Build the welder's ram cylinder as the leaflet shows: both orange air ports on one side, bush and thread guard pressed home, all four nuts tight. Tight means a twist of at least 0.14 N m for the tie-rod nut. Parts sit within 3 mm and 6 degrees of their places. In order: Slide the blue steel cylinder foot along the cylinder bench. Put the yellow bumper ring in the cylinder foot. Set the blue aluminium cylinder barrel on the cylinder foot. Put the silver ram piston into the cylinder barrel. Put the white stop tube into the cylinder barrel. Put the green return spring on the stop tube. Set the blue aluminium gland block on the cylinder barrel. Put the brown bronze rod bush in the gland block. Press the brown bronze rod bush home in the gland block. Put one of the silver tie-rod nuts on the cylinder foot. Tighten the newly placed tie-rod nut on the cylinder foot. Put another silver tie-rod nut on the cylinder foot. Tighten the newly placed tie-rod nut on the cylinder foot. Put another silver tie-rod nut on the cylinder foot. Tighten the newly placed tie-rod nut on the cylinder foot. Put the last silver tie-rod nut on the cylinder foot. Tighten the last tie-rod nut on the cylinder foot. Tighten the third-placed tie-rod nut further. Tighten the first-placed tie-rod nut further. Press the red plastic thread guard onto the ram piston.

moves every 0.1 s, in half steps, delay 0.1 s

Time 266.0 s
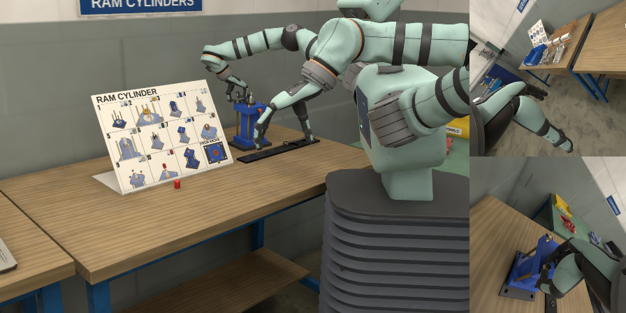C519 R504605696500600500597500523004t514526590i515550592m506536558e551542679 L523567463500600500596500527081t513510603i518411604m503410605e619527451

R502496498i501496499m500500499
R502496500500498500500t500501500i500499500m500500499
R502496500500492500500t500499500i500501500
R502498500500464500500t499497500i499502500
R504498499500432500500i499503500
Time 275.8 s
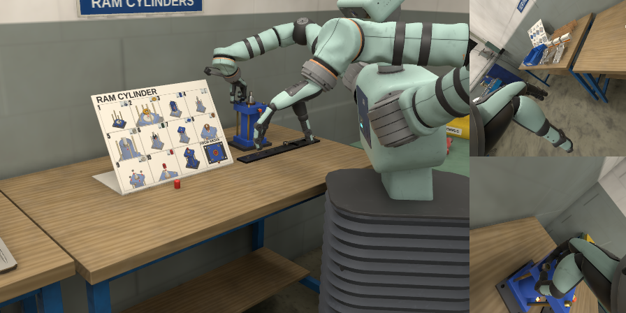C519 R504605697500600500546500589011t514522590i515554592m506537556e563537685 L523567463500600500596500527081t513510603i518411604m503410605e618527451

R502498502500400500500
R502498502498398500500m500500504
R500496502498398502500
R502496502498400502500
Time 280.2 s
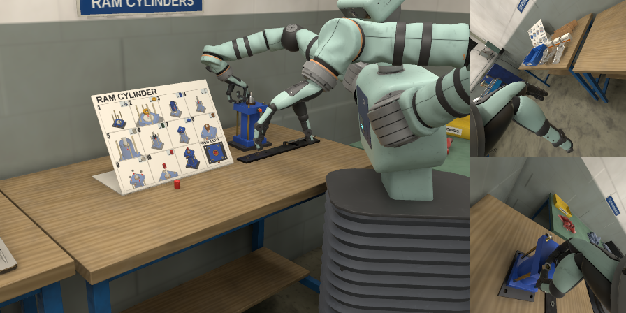C519 R504605696500600500597500524004t514526591i515549591m506537555e551543679 L523567463500600500596500527081t513510603i518411604m503410605e618527451

R502498502500494502500t500500501i501500500m500500499
R502496502500464502500t500499500i500501500
R504496501500432500500t500498500i500502500
R504496501500412500500t500497500i500503500
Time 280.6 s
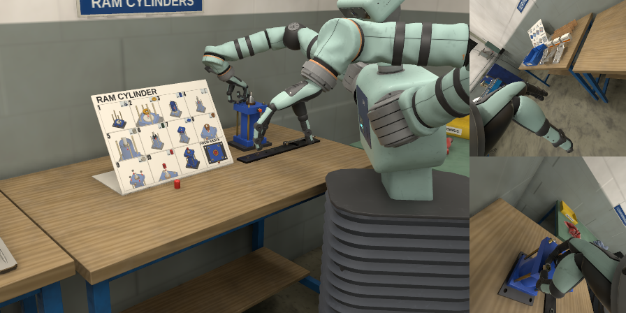C519 R504605697500600500587500549006t514525591i516550592m506537554e554540681 L523567463500600500596500527081t513510603i518411604m503410605e618527451

R504496501500402500500t500495500i500506500m500500501
R504498501500398500500i499505500m500500504
R502498502500398500500t500499500i499504500m500499506
R502498502500398500500m500499506
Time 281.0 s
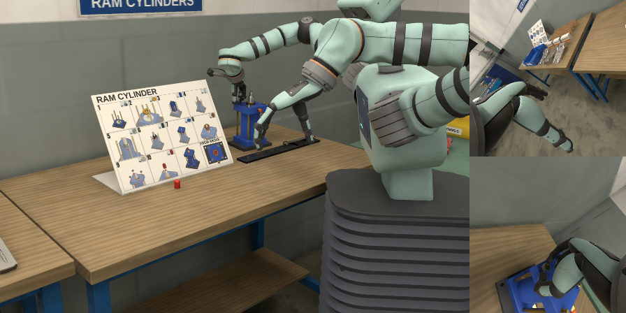C519 R504605697500600500528500596013t514521591i515556592m506537557e567537687 L523567463500600500596500527081t513510603i518411604m503410605e618527451

R500498502498398500500t500502500
R500496502498400500500m499500503
R502496502498400502500
R502498502498406502500m500501501
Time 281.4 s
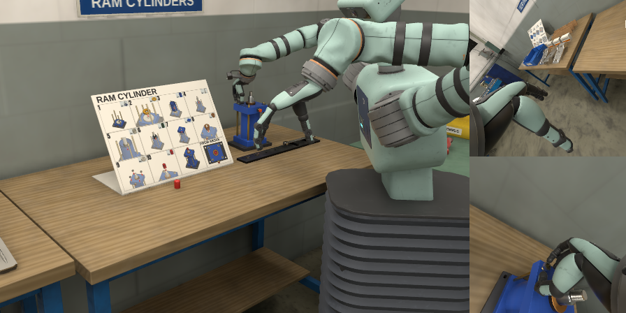C519 R504605697501600500452500588011t514522591i515556592m505536562e585541695 L523567463500600500596500527081t513510603i518411604m503410605e618527451

R502496502498422502500
R502496502500454502500
hold
R502498502498500500500
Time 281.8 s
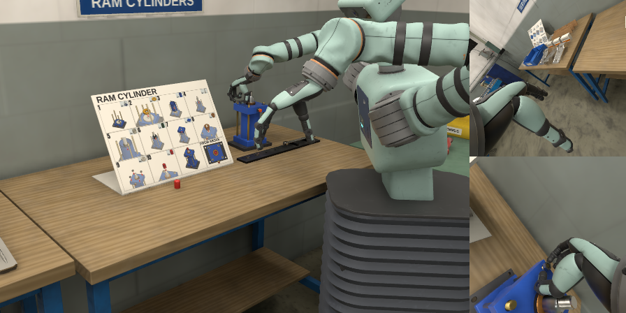C519 R504605697500600501423499563011t515523591i515556592m506537562e594544697 L523567463500600500596500527081t513510603i518411604m503410605e618527451

hold
R503498504
R502498502500498500500t500503499i500497500
R502498502500490500500t499505500i500495500
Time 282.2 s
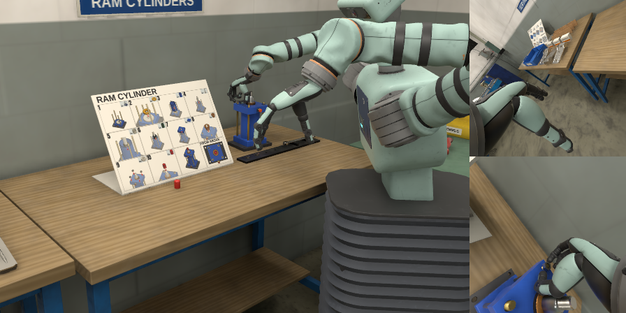C519 R504605697500600500422500563011t515523591i515556592m506537562e594544697 L523567463500600500596500527081t513510603i518411604m503410605e618527451

R502498502500486500500t499505500i500495500
R502500502498490500500t499503500i500496500
R502500502498502500500t499502500i500497500
R504500501500536500500i500499500
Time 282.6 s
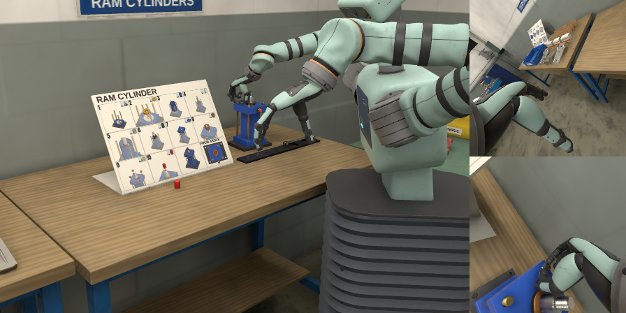C519 R504605697500600499419501559005t515527591i515551592m506537562e594544697 L523567463500600500596500527081t513510603i518411604m503410605e618527451

R504500499500570500500
R502498500500592500500t500503497i501494497m500500499e427474481
R502498498502604500500t501509494i502489494m500500497
R502496498502608500500t502510494i502489494
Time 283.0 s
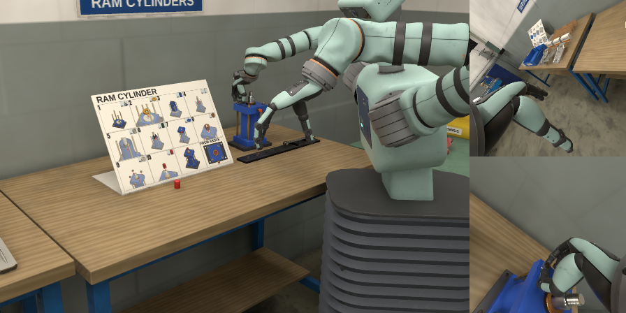C519 R504605697500600499471501596002t514528590i515548591m506537561e581539694 L523567463500600500596500527081t513510603i518411604m503410605e618527451

R501496496502608500500t502507496i501494497m500500497
R499496496502608500500t503507498i501495499m500500497
R498496498502608498500t503506498i501496499
R496496499500608498500t503505498i500497499m500500497
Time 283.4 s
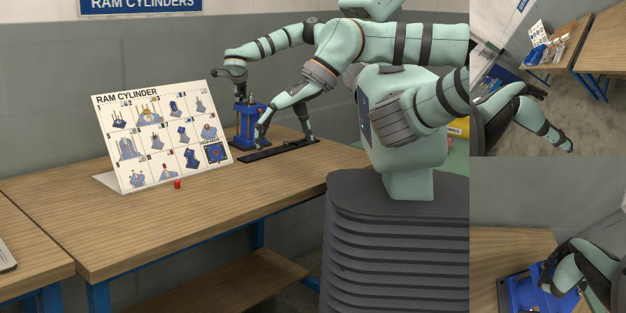C519 R505605697500600500550500586001t513528590i516547591m506537557e563538686 L523567463500600500596500527081t513510603i518411604m503410605e618527451

R496498501500606500500t503504498i500498499
R498498502500598500500t503502499i500499500m500500498
R498498502500584500500t503501499i500499500
R501498504500550500500i500499500
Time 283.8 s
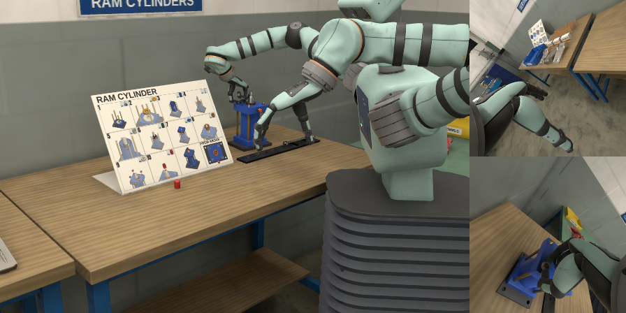C519 R504605696500600500595500531003t513527590i515549592m506537555e552542680 L523567463500600500596500527081t513510603i518411604m503410605e618527451

R501498504500518500500t502501500m500500502
R503498504t501501500i500499499m500500503
Rm500500503
hold
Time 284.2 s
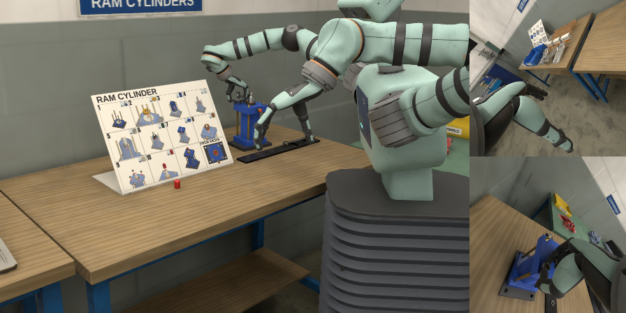C519 R504605696500600500597500523005t514526591i515549592m506537558e551543679 L523567463500600500596500527081t513510603i518411604m503410605e618527451

Rt500501500i500499500m500500499
R502498502500494500500t500500499i500500501m500500498
R504498501500464500500t500499499i500501500
R504498501500432500500t500498500i500502500
R502498502500412500500t500497500i500504500
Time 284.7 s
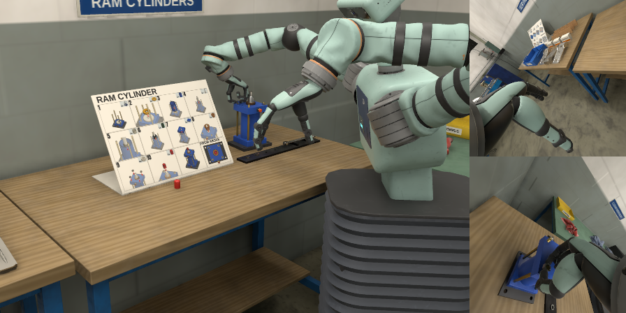C519 R504605697500600500591500541006t515525590i515550592m506537556e554540681 L523567463500600500596500527081t513510603i518411604m503410605e618527451

R502498502500402500500t499495500i499507500m500500501
R504498501500398500500t500497500i499507500m500500503
R504498501498398500500t500501500i499506500m500500505
R502498502498398500500t500502500i499504500
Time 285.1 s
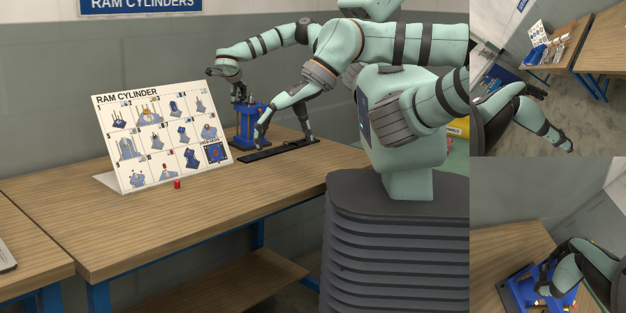C519 R504605697500600500538500593013t514520590i514556591m506537558e567537688 L523567463500600500596500527081t513510603i518411604m503410605e618527451

R500498502500398500500m500500503
R500496502500398502500i500499500
R502496502498400502500m500500501
R502496502498408500500i500498500
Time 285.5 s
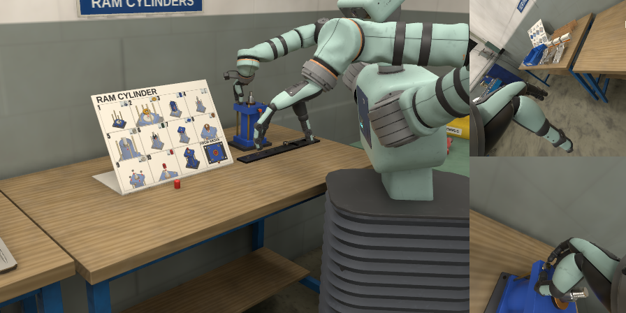C519 R504605697500600500461500592013t514522590i514558592m506537561e585541695 L523567463500600500596500527081t513510603i518411604m503410605e618527451

R503496504498422500500
R501498504498454502500i500499500
R500498502498484502500
hold
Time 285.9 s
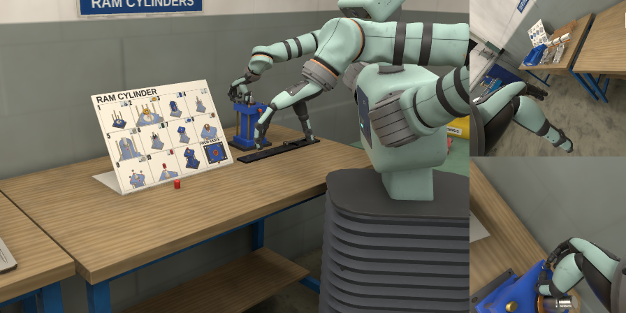C519 R504605697500600500423500564012t515522590i514557592m506537562e593544697 L523567463500600500596500527081t513510603i518411604m503410605e618527451

hold
hold
R502498502500506500500t499501500
R502498502500524500500
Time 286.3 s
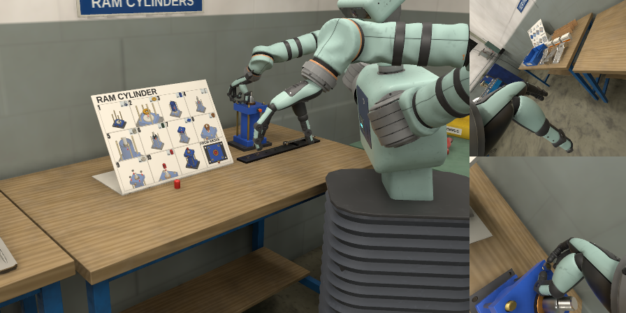C519 R504605697500600500423500564012t515522590i514557592m506537562e593543697 L523567463500600500596500527081t513510603i518411604m503410605e618527451

R502498500500542500500
R502498498500550500500
R502496498500548500500e462482489
R502496500502530500500
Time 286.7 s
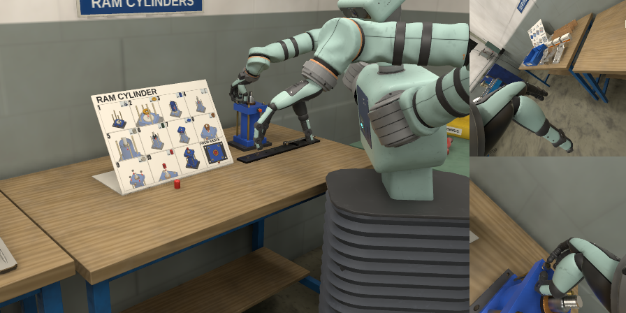C519 R504605697500600499447501585011t514523590i514557591m506537562e586541695 L523567463500600500596500527081t513510603i518411604m503410605e618527451

R502496500502510500500t501500500
hold
hold
hold
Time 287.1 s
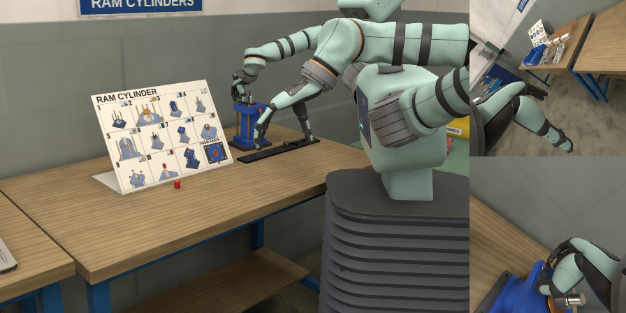C519 R504605697500600500454500589011t514523590i514557591m506537562e585540695 L523567463500600500596500527081t513510603i518411604m503410605e618527451

hold
R500496498
hold
hold
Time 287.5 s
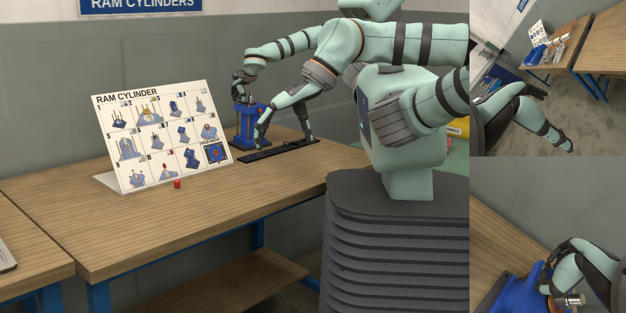C519 R503605697500600500454500589011t515523590i514557591m506537562e585540695 L523567463500600500596500527081t513510603i518411604m503410605e618527451

hold
Rt500504500i501495500
R502498500500502500500
Rt500504500i501495500
R502496498500506500500i500497500
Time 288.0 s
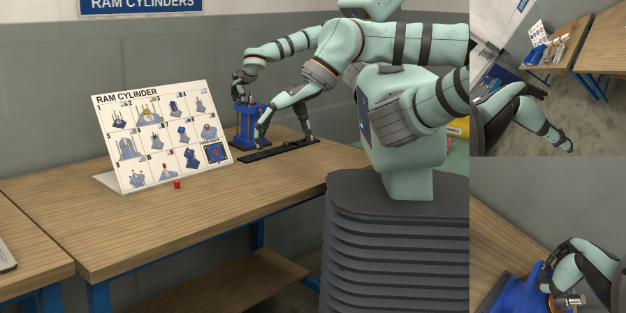C519 R503605697500600500455500589005t515526590i515552592m506537562e584540695 L523567463500600500596500527081t513510603i518411604m503410605e618527451

R504496497500536500500t500502500i500498500
R504498499500568500500i499500500
R502498498500588500500t500500499i500497499
R502498498500598500500t501508495i502490495m500500498
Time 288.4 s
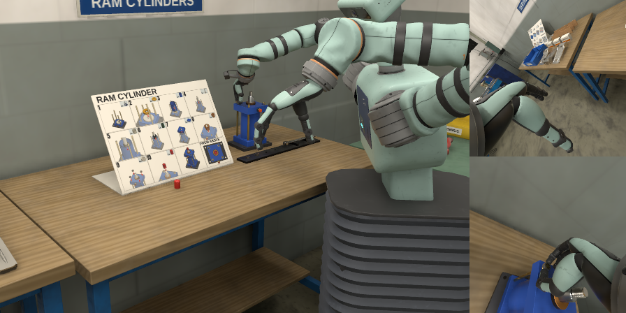C519 R504605697500600499498501600004t514527591i515551592m506537562e574538691 L523567463500600500596500527081t513510603i518411604m503410605e618527451

R500498498502602500500t502514492i503485491m500500497
R502496498502602500500t502513493i503487492
R502496498500602500500t502511495i502489495m500500497
R500496498500600500500t502508497i501492497m500500497
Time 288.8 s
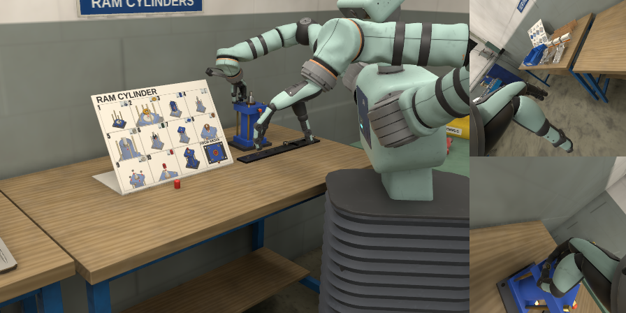C519 R504605697499600500569501573002t514528589i515548590m506537559e559539683 L523567463500600500596500527081t513510603i518411604m503410605e618527451

R500496498500592498500t502504499i501496499
R502496498500580498500t501502499i500497499m500500497
R500498498502548500500t501502499i500498499
Rt501501499i500499499
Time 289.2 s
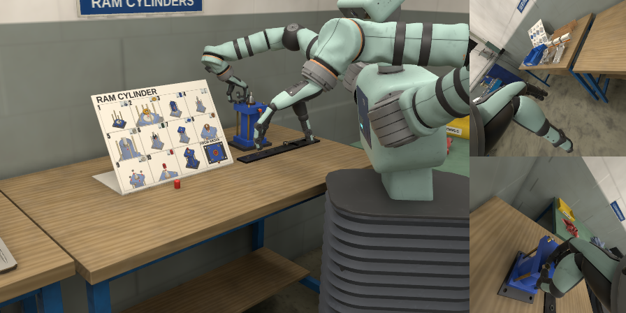C519 R503605696500600500597500524003t514527590i515549592m506537555e551543679 L523567463500600500596500527081t513510603i518411604m503410605e618527451

Rm500500501
Rm500500502
R502496500
Rt500501500i500499500m500500499
R502498500500494500500t500499500i500501500
